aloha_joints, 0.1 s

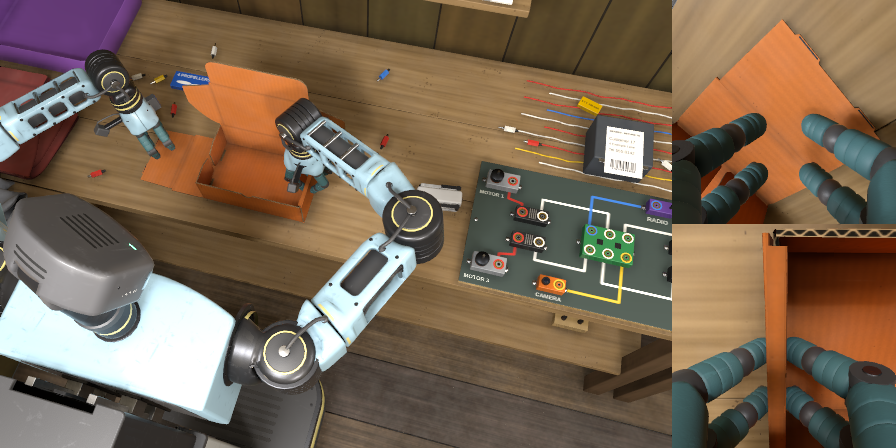R joints 93 34 -101 94 -89 80 150, 491 -121 54, 0 0 -100, 0 100 0, 3, tips 18 -13 130, 19 6 131, -19 6 130, -19 -13 131. L joints 76 53 -78 94 -87 87 87, 490 221 66, -8 -20 -98, 68 71 -20, 21, tips 18 18 130, 19 -19 130, -19 -19 130, -19 18 130. Torso joints 613. Base. Camera -65 -378 1181, 38 14 -91, 26 -96 -4
[1.327, 0.928, -1.368, 1.644, -1.515, 1.514, 1.510, 0.19, 0.018, 0.018, 0.130, 0.019, -0.019, 0.130, -0.019, -0.019, 0.130, -0.019, 0.018, 0.130, 1.617, 0.593, -1.767, 1.644, -1.548, 1.397, 2.611, 0.02, 0.018, -0.013, 0.130, 0.019, 0.006, 0.131, -0.019, 0.006, 0.130, -0.019, -0.013, 0.131, 0.613, 0.000, 0.000, 0.000]

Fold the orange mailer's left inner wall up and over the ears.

[1.279, 1.030, -1.352, 1.635, -1.434, 1.420, 1.789, 0.21, 0.018, 0.020, 0.131, 0.019, -0.020, 0.131, -0.019, -0.020, 0.131, -0.019, 0.020, 0.131, 1.616, 0.592, -1.769, 1.643, -1.549, 1.397, 2.611, 0.00, 0.018, 0.012, 0.117, 0.019, -0.027, 0.105, -0.019, -0.027, 0.105, -0.019, 0.024, 0.106, 0.614, 0.000, 0.000, 0.000]
